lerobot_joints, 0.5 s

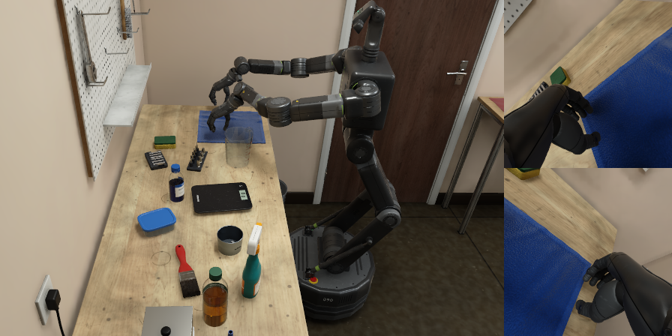R joints 57 37 -50 68 52 -60 12, 636 -293 213, 0 0 -100, 99 17 0, 34, tips 14 23 124, 21 71 125, 4 71 125, -12 72 122, -28 74 109. L joints 77 4 -91 64 43 -70 75, 602 -34 211, 0 0 -100, -100 -9 0, 34, tips 15 -23 125, 21 -72 125, 4 -72 125, -12 -72 122, -28 -74 109. Torso joints 389. Base. Camera 351 1796 1242, 4 -83 -56, -99 -8 5
{"right_j1.pos": 57.1, "right_j2.pos": 37.4, "right_j3.pos": -49.7, "right_j4.pos": 68.2, "right_j5.pos": 52.1, "right_j6.pos": -59.8, "right_j7.pos": 11.7, "right_grip.pos": 35, "right_thumb_x.pos": 14.4, "right_thumb_y.pos": 22.7, "right_thumb_z.pos": 124.4, "right_index_x.pos": 21.0, "right_index_y.pos": 71.2, "right_index_z.pos": 125.2, "right_middle_x.pos": 4.0, "right_middle_y.pos": 71.2, "right_middle_z.pos": 124.9, "right_ring_x.pos": -12.4, "right_ring_y.pos": 72.0, "right_ring_z.pos": 121.7, "right_little_x.pos": -27.6, "right_little_y.pos": 74.0, "right_little_z.pos": 109.3, "left_j1.pos": 77.2, "left_j2.pos": 3.7, "left_j3.pos": -90.9, "left_j4.pos": 63.5, "left_j5.pos": 43.4, "left_j6.pos": -69.8, "left_j7.pos": 74.5, "left_grip.pos": 35, "left_thumb_x.pos": 15.1, "left_thumb_y.pos": -22.7, "left_thumb_z.pos": 124.6, "left_index_x.pos": 20.9, "left_index_y.pos": -71.6, "left_index_z.pos": 125.4, "left_middle_x.pos": 4.3, "left_middle_y.pos": -71.5, "left_middle_z.pos": 125.3, "left_ring_x.pos": -12.4, "left_ring_y.pos": -72.0, "left_ring_z.pos": 121.8, "left_little_x.pos": -27.7, "left_little_y.pos": -74.1, "left_little_z.pos": 109.2, "t1.pos": 388.9, "forward.pos": 0.0, "left.pos": 0.0, "turn_left.pos": 0.0}

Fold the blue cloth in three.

{"right_j1.pos": 55.2, "right_j2.pos": 35.4, "right_j3.pos": -50.3, "right_j4.pos": 66.1, "right_j5.pos": 50.5, "right_j6.pos": -56.4, "right_j7.pos": 11.5, "right_grip.pos": 35, "right_thumb_x.pos": 14.5, "right_thumb_y.pos": 22.3, "right_thumb_z.pos": 124.5, "right_index_x.pos": 21.0, "right_index_y.pos": 71.4, "right_index_z.pos": 125.2, "right_middle_x.pos": 4.1, "right_middle_y.pos": 71.3, "right_middle_z.pos": 125.0, "right_ring_x.pos": -12.5, "right_ring_y.pos": 72.4, "right_ring_z.pos": 121.8, "right_little_x.pos": -27.6, "right_little_y.pos": 74.4, "right_little_z.pos": 109.1, "left_j1.pos": 74.7, "left_j2.pos": 5.1, "left_j3.pos": -91.8, "left_j4.pos": 64.2, "left_j5.pos": 40.6, "left_j6.pos": -68.3, "left_j7.pos": 76.7, "left_grip.pos": 36, "left_thumb_x.pos": 15.2, "left_thumb_y.pos": -22.4, "left_thumb_z.pos": 124.6, "left_index_x.pos": 21.2, "left_index_y.pos": -71.7, "left_index_z.pos": 125.4, "left_middle_x.pos": 4.3, "left_middle_y.pos": -71.2, "left_middle_z.pos": 125.2, "left_ring_x.pos": -12.4, "left_ring_y.pos": -72.0, "left_ring_z.pos": 121.8, "left_little_x.pos": -27.7, "left_little_y.pos": -73.9, "left_little_z.pos": 109.2, "t1.pos": 388.9, "forward.pos": 0.0, "left.pos": 0.2, "turn_left.pos": 0.0}
